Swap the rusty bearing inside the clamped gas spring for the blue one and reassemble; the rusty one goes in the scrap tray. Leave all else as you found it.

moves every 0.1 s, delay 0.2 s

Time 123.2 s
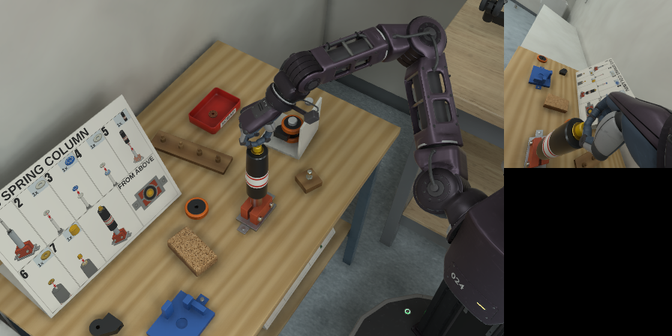C554 R501756449498600499405498470000t514534590i516542590m505538553r492536547l482535543e584716484

R505465501t499481501i496522500m500499508r500497506l500499504
R511463506t499484501i497518500m500499506r500499506
R518467512t500490501
R523473516t500496499m500500502l500500501
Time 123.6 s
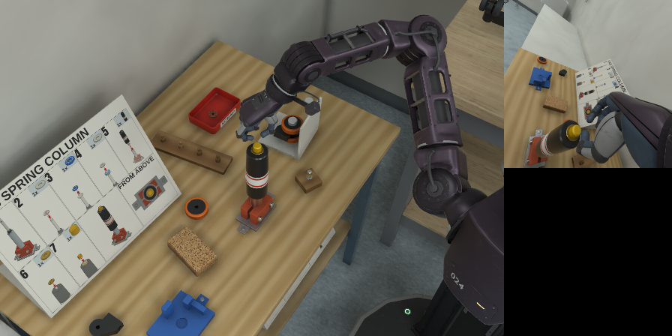C554 R501750449500600500405500470007t514526591i515553592m505537557r492534550l482534546e584714483

R524478516l500500501
R521482513r500500501l500500501
R515487509l500500501
R509492506
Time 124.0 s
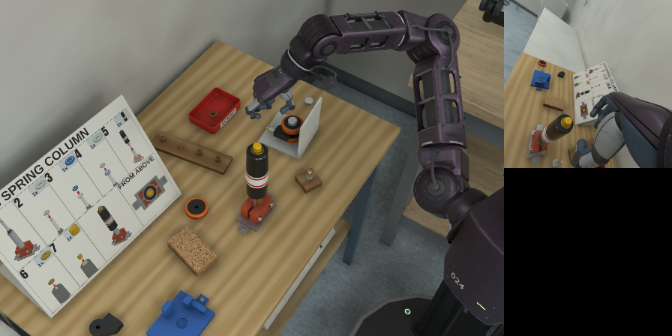C554 R508738454500600500405500470025t513513591i513566591m505536562r492534555l482534548e591714484

hold
Rl501499501
R500500498
hold
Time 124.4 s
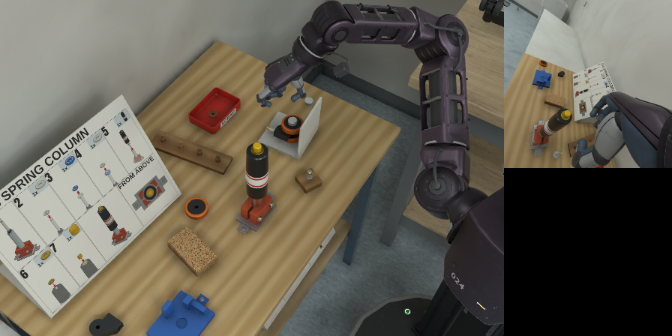C554 R514733458500600500405500470025t513513590i513566591m505536563r492534556l482534549e595714484

hold
hold
hold
hold
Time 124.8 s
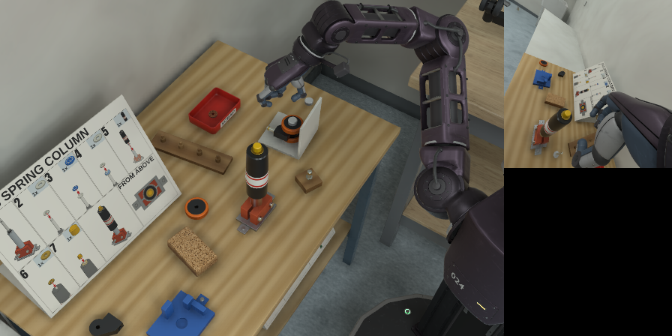C554 R514733458500600500405500470025t513513590i513566591m505536563r492533556l482533550e595714484

hold
hold
hold
